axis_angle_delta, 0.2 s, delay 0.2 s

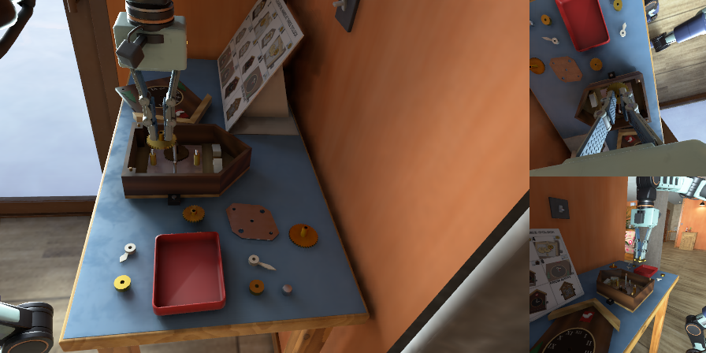R 468 164 165, 1 0 -100, -98 18 -1, 11. Camera 426 -376 540, 32 68 -66, 94 -32 13

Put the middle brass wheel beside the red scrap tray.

position: -2.9 -7.0 -3.1; rotation: -0.63 0.78 0.02 0.6; gripper: 0.0
